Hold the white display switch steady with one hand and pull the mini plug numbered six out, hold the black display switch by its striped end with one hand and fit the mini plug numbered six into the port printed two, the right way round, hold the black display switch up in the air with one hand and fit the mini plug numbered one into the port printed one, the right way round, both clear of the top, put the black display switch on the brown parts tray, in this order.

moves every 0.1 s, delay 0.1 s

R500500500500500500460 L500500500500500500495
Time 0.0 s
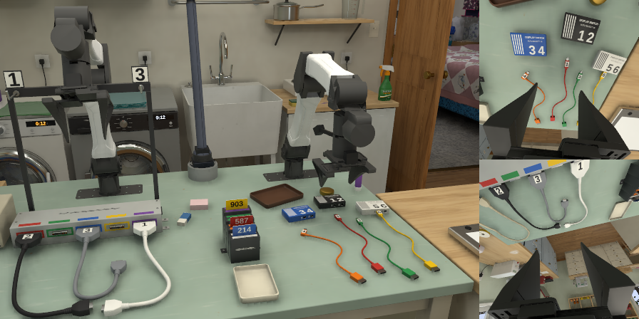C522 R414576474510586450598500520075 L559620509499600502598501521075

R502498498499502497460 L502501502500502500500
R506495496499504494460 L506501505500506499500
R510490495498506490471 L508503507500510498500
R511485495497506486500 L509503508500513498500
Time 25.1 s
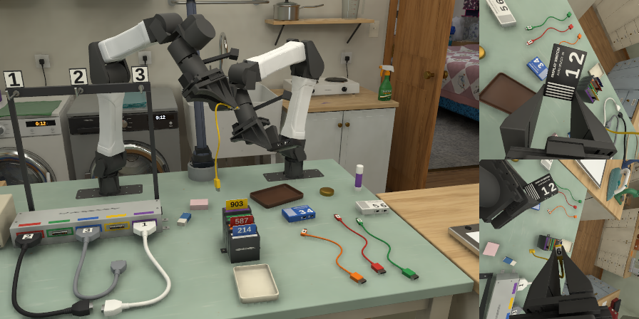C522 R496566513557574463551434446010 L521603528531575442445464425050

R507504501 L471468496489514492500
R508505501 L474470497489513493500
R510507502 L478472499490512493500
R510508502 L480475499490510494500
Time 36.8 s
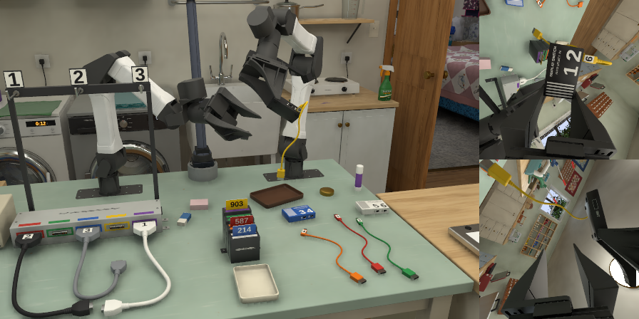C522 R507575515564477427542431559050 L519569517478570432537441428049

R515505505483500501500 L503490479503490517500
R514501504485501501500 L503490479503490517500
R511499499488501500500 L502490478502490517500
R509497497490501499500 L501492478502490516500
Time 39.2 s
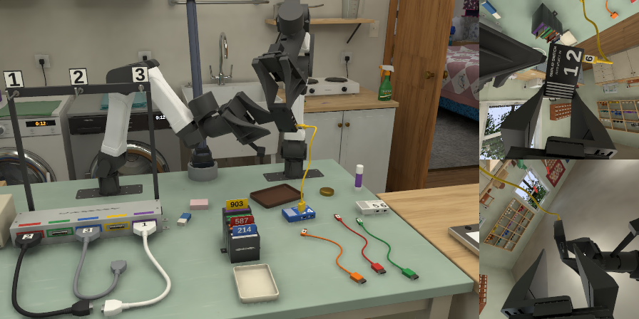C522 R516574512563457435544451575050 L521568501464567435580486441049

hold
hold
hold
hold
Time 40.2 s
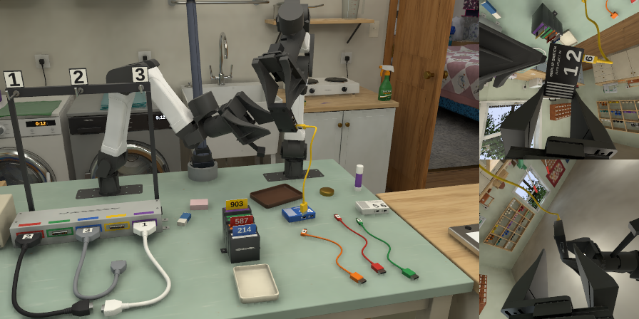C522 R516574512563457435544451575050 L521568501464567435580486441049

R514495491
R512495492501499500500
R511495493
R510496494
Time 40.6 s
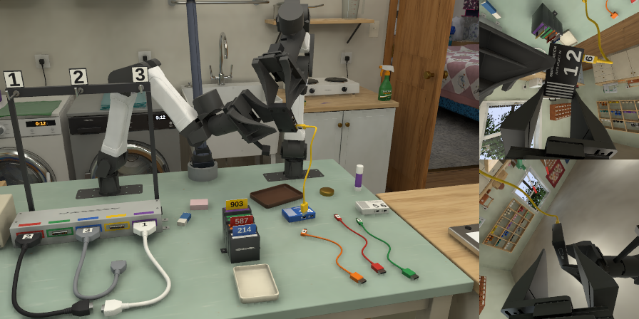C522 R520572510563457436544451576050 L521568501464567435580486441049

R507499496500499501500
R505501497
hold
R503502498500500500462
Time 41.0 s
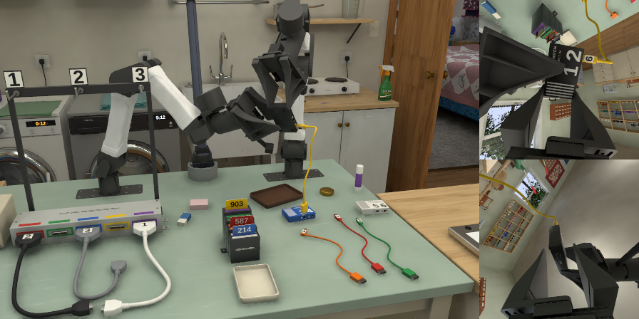C522 R522570508564457436543451576050 L521568501464567435580486441049

hold
hold
hold
hold
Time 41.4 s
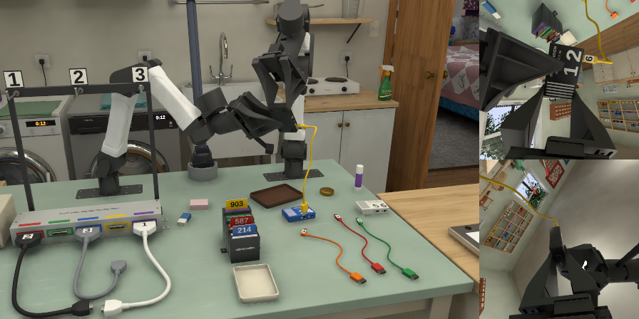C522 R523571508564457436543451576018 L520568501464567435580486441049

R502500498500500500493
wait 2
R500495499500500498500 L500495495498500501514
R499490500499499496500 L502496498499500500500
R499489499 L507490508
L514487518500499500460
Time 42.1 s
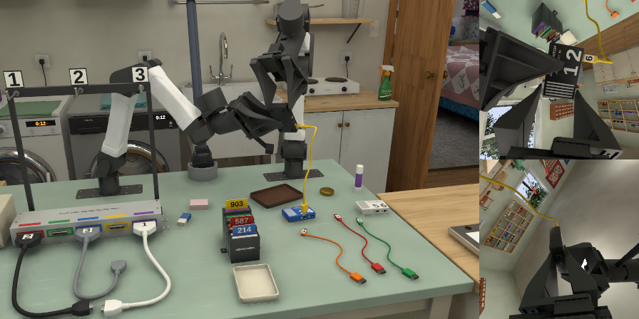C522 R522570508564457436543451576018 L521567501464567435579486441063

L519495519505495501500
R499489500 L521507514510492502500
L518515509511491502500
L514517505509492501500
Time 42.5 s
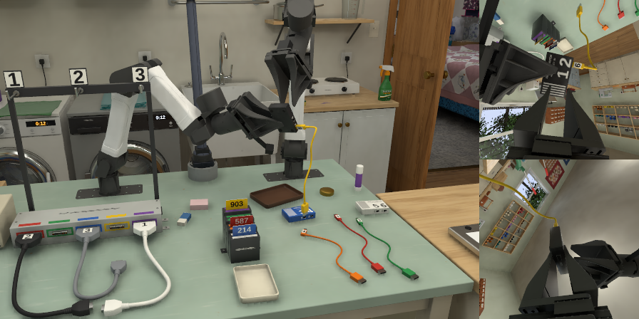C522 R523571508564457436543451576018 L527567507467571438583490445023

L513518503509493501500
L515520502511492501500
L521525502513490501500
L525530502515488501500
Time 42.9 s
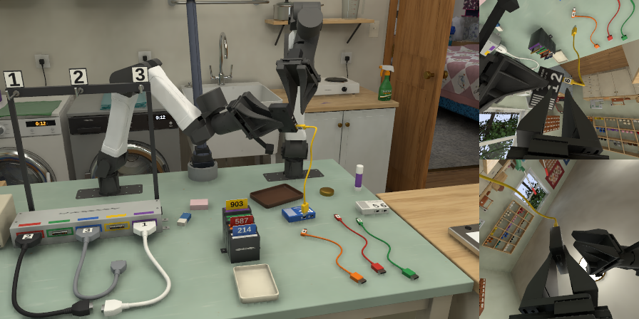C522 R523571508564457436543451576018 L533573508472577443588497453023

L529533502516486502500
L530534500516486502500
L532536500517486502500
L532538500517486502500
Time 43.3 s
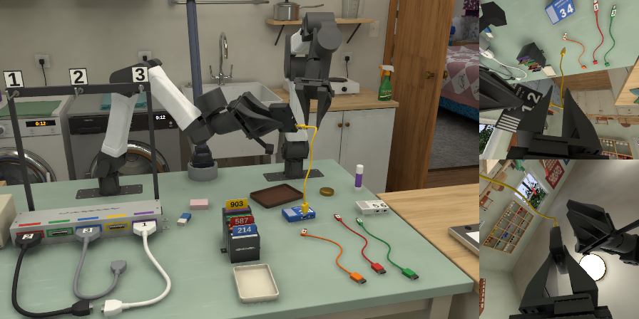C522 R523571508564457436543451576018 L543584508479586454595506469023

L531539502517485502500
L527538504517486502500
L523539505517486502500
L519541506518487501500
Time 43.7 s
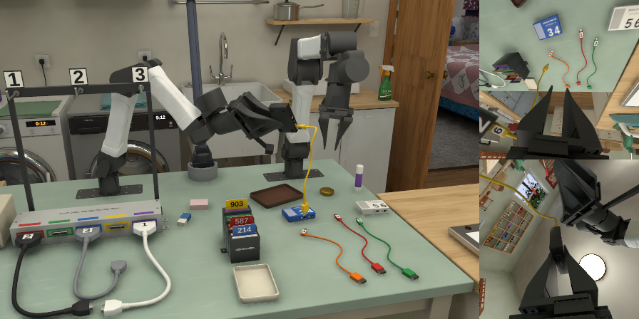C522 R523571508564457436543451576018 L555597508484594469599513489023

L516543506518488500500
L513545505518489499500
L508546506519490499500
L504546507519491499500
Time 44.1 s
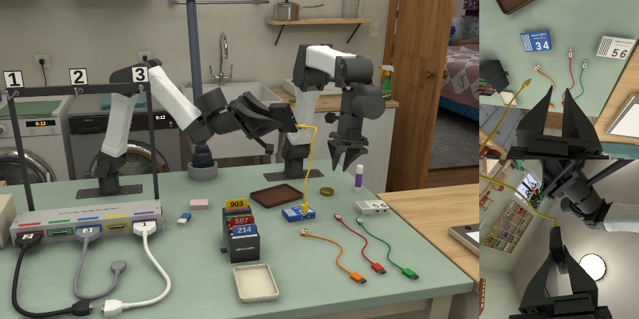C522 R523571508564457436543451576018 L561613509488599488599513508023

L504545508518491499500
L505544509517491498500
L503539509515492499500
L503534508513493499500
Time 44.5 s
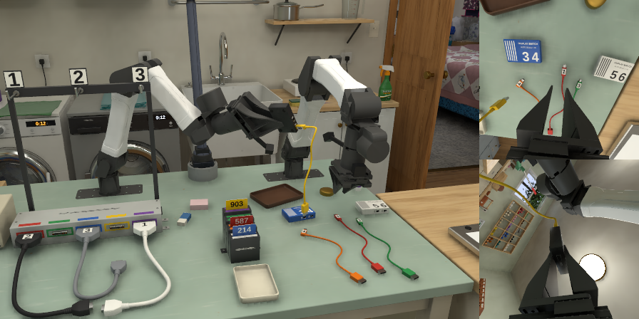C522 R523571508564457436543451576018 L563629512489599510597508522023

L503529508511493499500
L503525507509494499500
L502517506506496499500
hold
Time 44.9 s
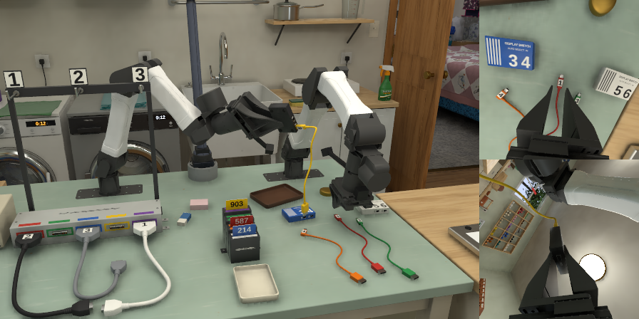C522 R523571508564457436543451576018 L563639514489597522595504531023

hold
L501505502502500500500
hold
hold
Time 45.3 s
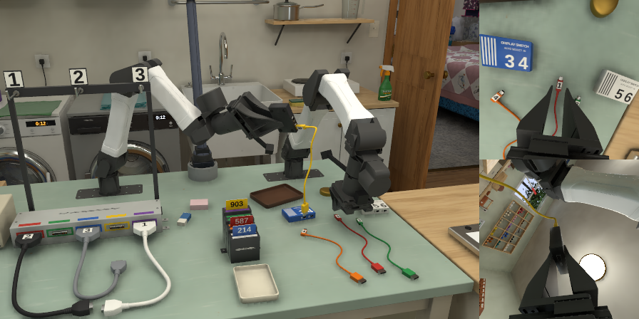C522 R523571508564457436543451576018 L563641515489597524595503532023

hold
L503510502502500500500
L503516502503501500500
L503519502
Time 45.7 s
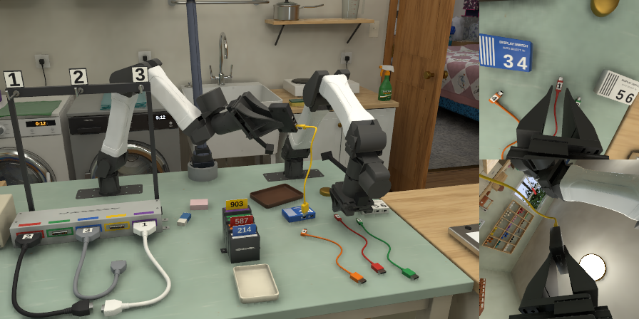C522 R523571508564457436543451576018 L564642515489596524595503532023

L502518503
L501516503
L501514503
L501510502
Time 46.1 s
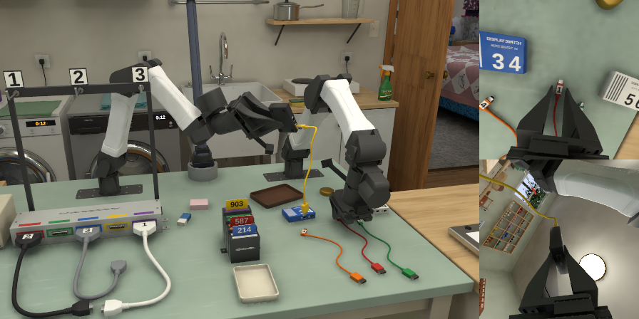C522 R523571508564457436543451576018 L564647515489596525595502531023

hold
L501508503502500500476
hold
hold
hold
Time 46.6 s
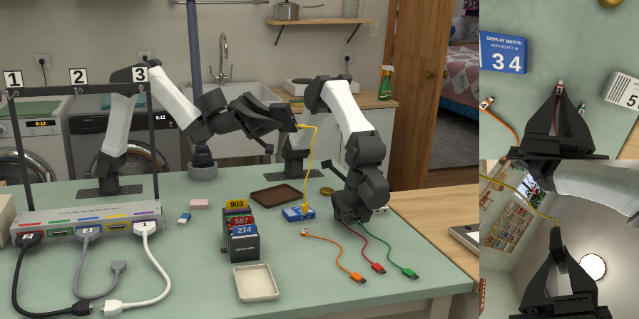C522 R523571508564457436543451576018 L564647515489596525595503532010

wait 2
L502491500500500500500
L502474497498499500500
L501461494494496502500
L500455492490493505500
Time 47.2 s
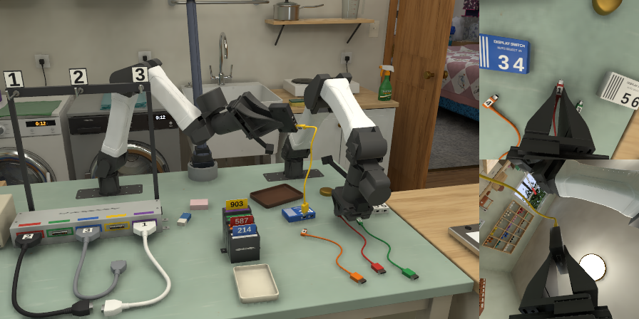C522 R523571508564457436543451576018 L563643515487596526595504532010

L498455491487490507500
L495459491485489508500
L494462491485488509500
L494463490485488509500
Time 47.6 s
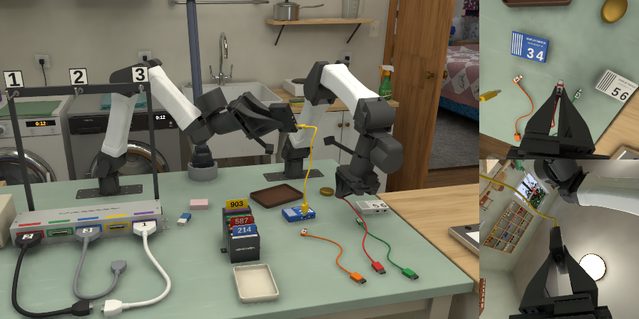C522 R523571508564457436543451576018 L562628512476597508589519542010

L495461489485488510500
L495458488485488509500
L495454489485488509500
L493453491485488509500
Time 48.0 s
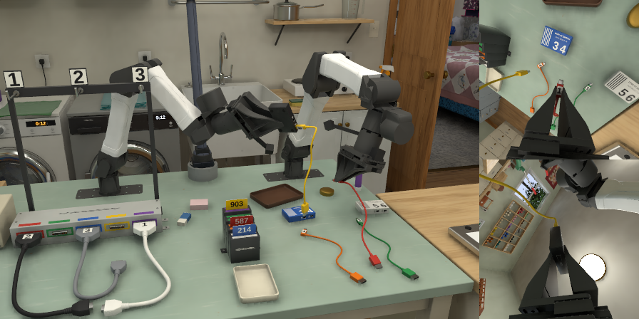C522 R523571508564457436543451576018 L560615508464592486577538550010

L492452493484489510500
L491452495484490510500
L488452497484491511500
L483452498485493513500
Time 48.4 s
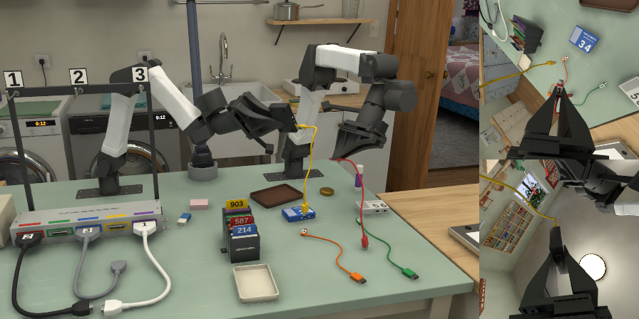C522 R523571508564457436543451576018 L557598505455582463564558551010

L477449497485496514500
L473445495485498514500
L474445493486498514500
L472449492487500513500
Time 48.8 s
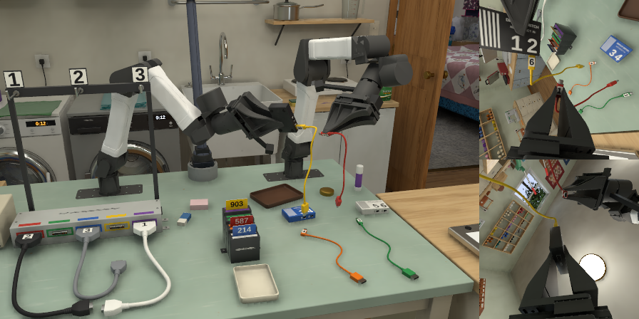C522 R523571508564457436543451576017 L548580503444564447548577542010

L472462492490502512500
L472476490493502510500
L476492489495501506500
L481504490
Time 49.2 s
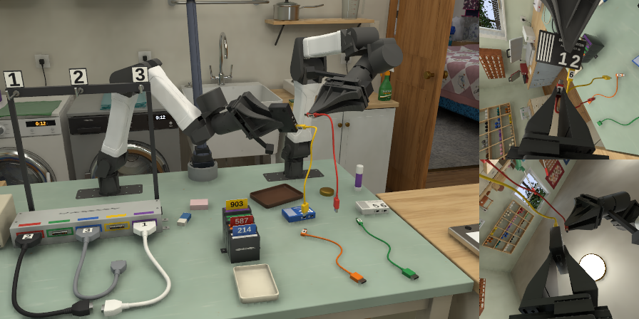C522 R523571508564457436543451576017 L539569499435550442536587534010

L488505494
hold
hold
hold
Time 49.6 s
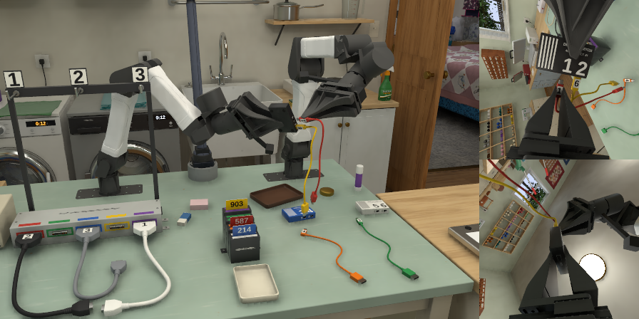C522 R523571508564457436543451576017 L535571496434548442535588533010

hold
hold
hold
hold
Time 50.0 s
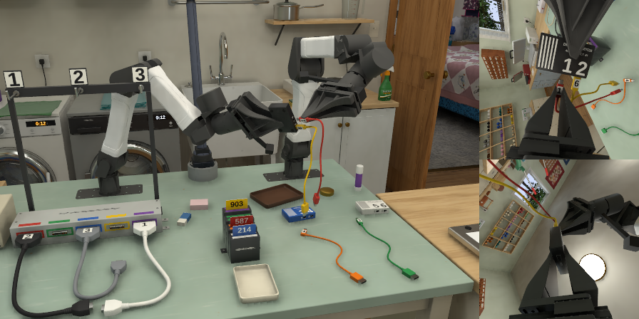C522 R523571508564457436543451576017 L535571496434548442535588533010

hold
hold
hold
hold
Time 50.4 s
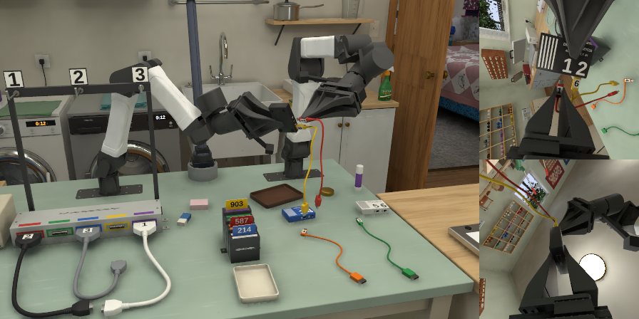C522 R523571508564457436543451576017 L535571496434548442535588533010

hold
hold
hold
hold
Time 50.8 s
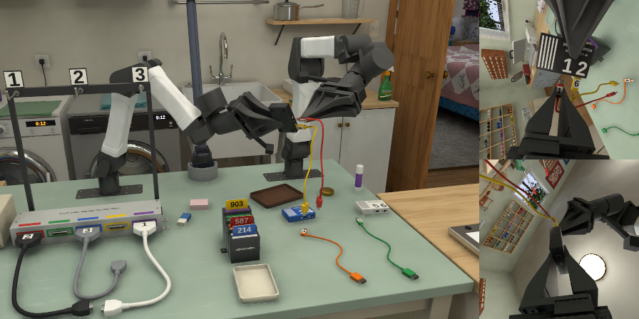C522 R523571508564457436543451576017 L535571496434548442535588533010

hold
hold
hold
hold
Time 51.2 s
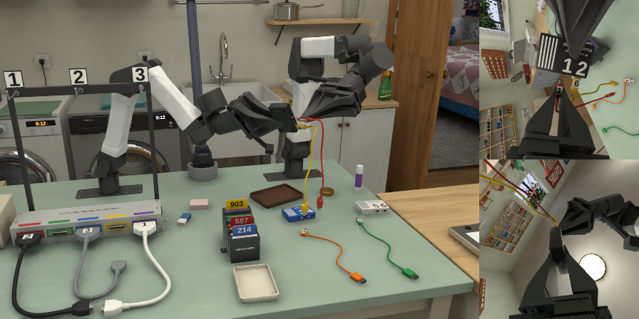C522 R523571508564457436543451576017 L535571496434548442535588533010

hold
hold
hold
L497499504500501499500
L495500507500502499500
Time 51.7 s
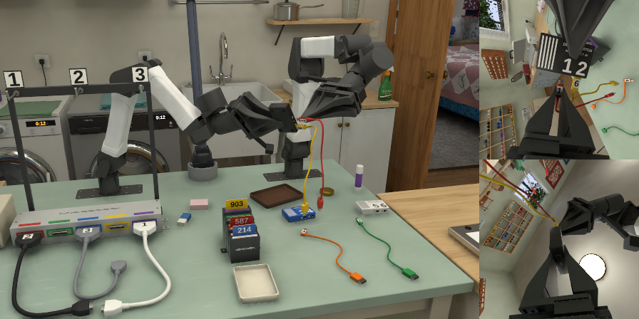C522 R523571508564457436543451576017 L535571496434548442535588533010

L494501508501503499500
L494501508501503499500
L496500506500502499500
L496498504
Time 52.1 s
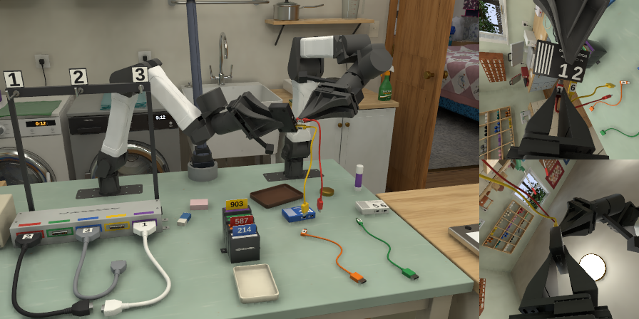C522 R523570508564457437543451576018 L533572498433549445536587533010

R499490498 L492497507501502502500
R499491497 L487496511503504504500
R500492495500501497500 L480494517506506507500
R501492492500501498500 L474492522508508510500
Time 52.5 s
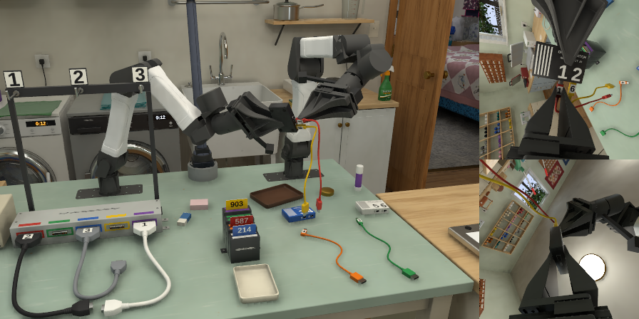C522 R523571508564457437543451576017 L533572499433549445537587533010

L473492522508508511500
L474491522
hold
hold
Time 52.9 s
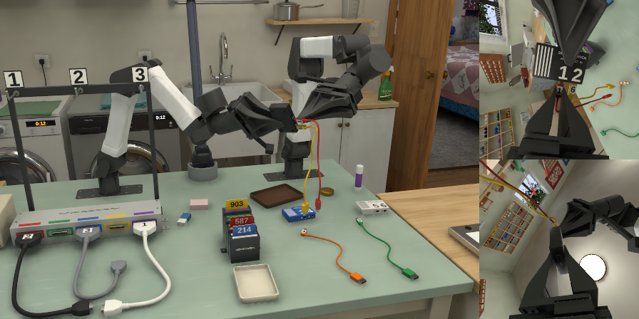C522 R523571508564457437543451576017 L533572499432549446537587533010

hold
hold
R500492488501504497500 L464487528511509514500
R500493483503506497500 L455483535514511518500
R501495481504507498500 L447479544517514521500
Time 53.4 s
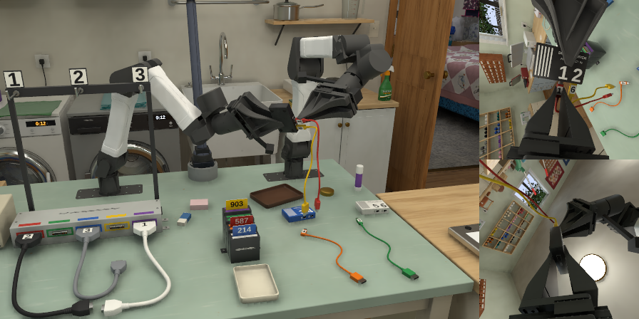C522 R523571508563457436543451575017 L532572499432549446536587534010

R502497480504506499500 L440474554521517524500
R502498480503506500500 L437471561523518527500
R503500479502505501500 L434468568525520529500
L434468569526520530500
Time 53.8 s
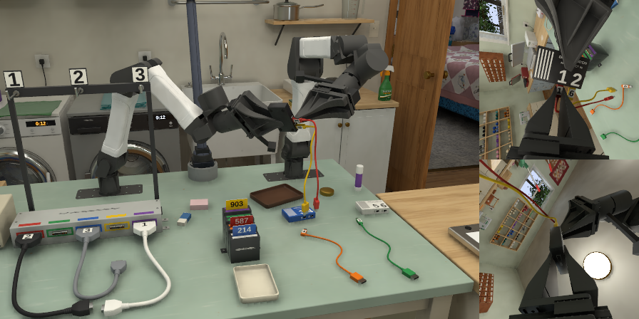C522 R522570506560459431545447571017 L530571498431548446534587535010

hold
hold
R504500480
R504499481 L438470566525519528500
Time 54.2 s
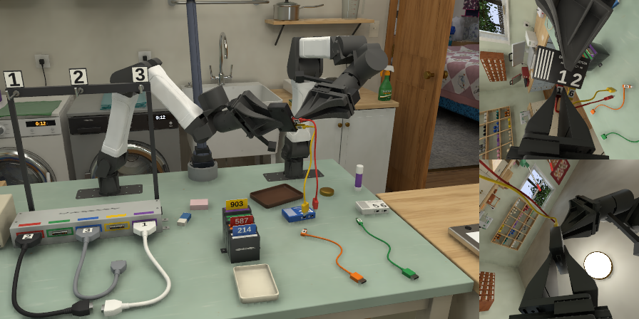C522 R522570506559459431546447571017 L530571498431548446534587535010

R503498483501503501500 L444473560522517524500
R503497485501503500500 L449477553519516521500
R502496487500502499500 L456481546515514518500
R501494490500502498500 L463484539513512515500
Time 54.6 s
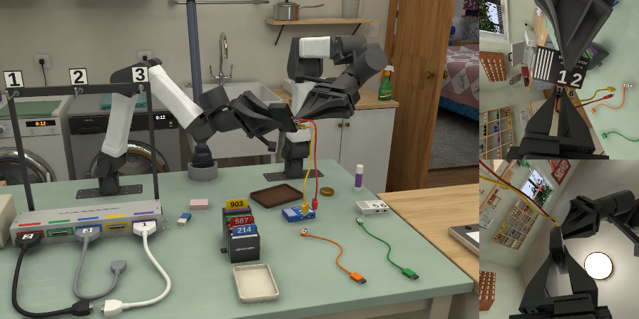C522 R522570506559459430546446571017 L530572498432549446535587535010

R500493492 L470487531510510512500
R500492494500501497500 L477490523508507509500
R499491495 L485492516505505506500
R499490497500501496500 L492495510502503503500
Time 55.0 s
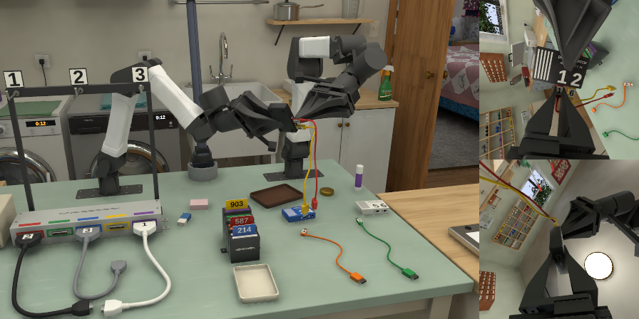C522 R522570506559459431546446571017 L531572497433549445536587533010

R498490498500500495500 L499496504500501500500
R497488500 L506498498498498498500
R496487502499500495500 L514499491496496495500
L515500488494495494500
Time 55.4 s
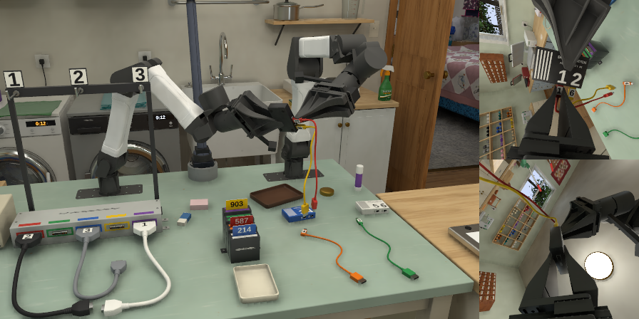C522 R522570507560459431545446571017 L532572497434549444537587532010

R495487500 L515500488
R495488500 L512500491496497495500
R496489498 L505499497498499498500
R496489498 L502499500499499499500
L502499500
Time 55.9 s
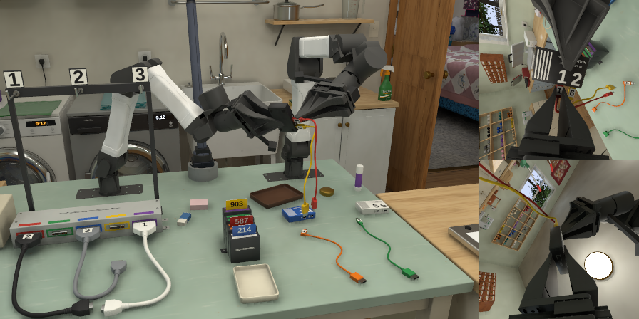C522 R522570506560459431545446571017 L532571497434549444538587532010

L502499499499499499500
hold
hold
L502499499499499499510
L502499499499499499509
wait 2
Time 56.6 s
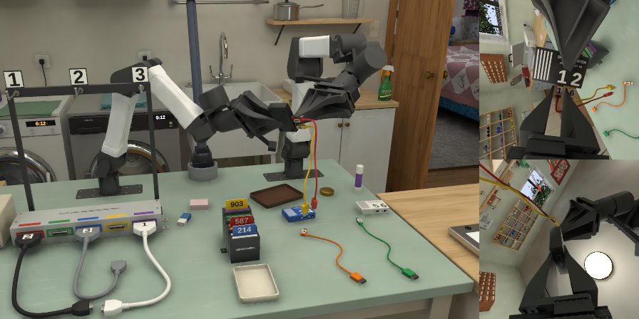C522 R522570506560459431545446571017 L532571497434549444537587532019

R496488499 L505495504
R495487500 L510488512498499499500
R493486500500500496500 L510483519496500498540
R490485501501500497500 L505481523494503495540
R487484502503499499500 L494483520492507492540
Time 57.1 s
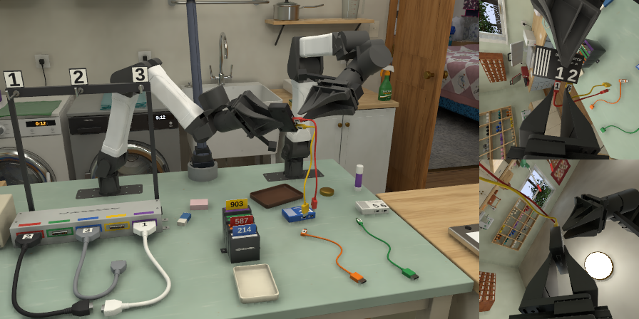C522 R522570506560459431545446571017 L535570500435550443538587532021

R483483502504498500500 L484487513489510489525
R482482504504498501500 L479493508488511488500
R482484505504498502500 L477495506489511488500
R481486506505497502500 L477495504489511488500
